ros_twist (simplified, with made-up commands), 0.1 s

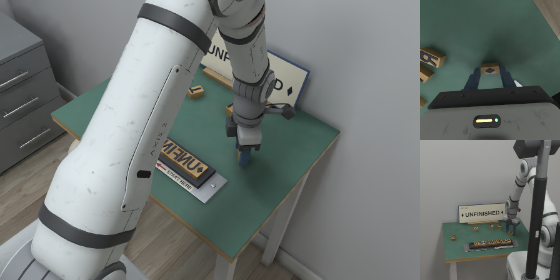R 552 89 26, 0 0 -100, -68 -73 0, 45. Camera 36 -217 745, 52 41 -75, 66 -75 5

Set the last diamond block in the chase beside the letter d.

twist: {linear: {x: 0.006, y: -0.003, z: -0.003}, angular: {x: 0.00, y: 0.00, z: 0.00}}
gripper: {position: 0.043}
